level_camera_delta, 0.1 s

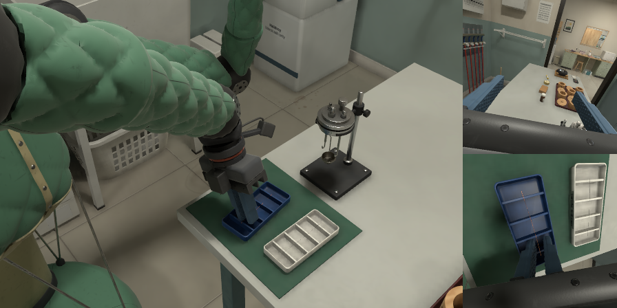R 12 676 564, 26 94 -23, 69 -34 -64, 13. L 195 306 918, 76 7 -64, -64 0 -77, 110. Camera 698, -2 68 73, 100 2 0

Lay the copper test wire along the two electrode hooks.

R500500500500500500487 L500500500500500500500
